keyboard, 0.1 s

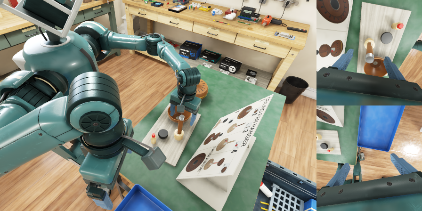R -76 365 159, 0 100 0, -20 0 -98, 110. L 115 566 492, 0 100 -1, -84 1 55, 83. Base. Camera 717, 2 71 70, 100 -2 0

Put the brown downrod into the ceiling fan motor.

L> f7 x35
